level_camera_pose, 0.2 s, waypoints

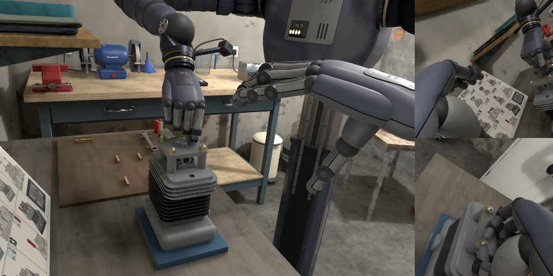R -18 232 577, 0 100 0, 25 0 -97, 1, tips 18 36 106, 18 59 108, 6 45 63, -11 43 56, -22 42 51. L 92 120 319, -51 76 40, 60 65 -47, 96, tips 15 12 123, 21 -106 124, 4 -107 125, -13 -107 121, -28 -103 103. Base. Camera 1286, 3 36 93, 100 -7 0
R495558394500600500525500403001t500500500i500500500m500500500r500500500l500500500 L523530330449576540560565453096t500500500i500500500m500500500r500500500l500500500 B500500500

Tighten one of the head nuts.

R494558394500600500525500403002t500498500i501502500m500500501 Lt500499501m500501500l500498500
